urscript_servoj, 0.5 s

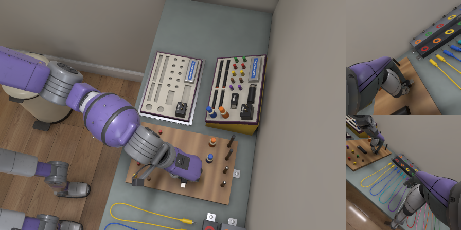R joints 24 33 -12 144 21 -103 33, 362 -192 129, -10 0 -99, 99 0 -10, 96, tips 15 -12 123, 21 106 124, 4 106 125, -13 107 122. L joints 56 12 -39 83 11 -69 30, 582 52 27, 0 0 -100, -99 14 0, 5, tips 15 -31 124, 16 -59 125, 6 -43 70, -10 -40 62. Torso joints 449. Base. Camera 572 -119 914, -4 37 -93, 100 7 -2
servoj([0.4208, 0.5699, -0.2051, 2.5106, 0.3641, -1.8038, 0.5819]) # right
rq_move(0) # right
set_thumb([0.015, -0.012, 0.123]) # right
set_index([0.021, 0.106, 0.124]) # right
set_middle([0.004, 0.106, 0.125]) # right
set_ring([-0.013, 0.107, 0.122]) # right
servoj([0.9772, 0.2174, -0.6814, 1.4554, 0.1947, -1.2034, 0.5243]) # left
rq_move(241) # left
set_thumb([0.015, -0.031, 0.124]) # left
set_index([0.016, -0.059, 0.125]) # left
set_middle([0.006, -0.043, 0.070]) # left
set_ring([-0.010, -0.040, 0.062]) # left
set_torso([0.449])
set_base([0.000, 0.000, 0.0000])

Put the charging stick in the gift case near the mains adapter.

servoj([0.8448, 0.4607, -0.5397, 1.7549, 0.3325, -1.1912, 0.4728]) # left
rq_move(255) # left
set_thumb([0.016, -0.043, 0.120]) # left
set_index([0.018, -0.046, 0.120]) # left
set_middle([0.006, -0.044, 0.065]) # left
set_ring([-0.010, -0.041, 0.057]) # left
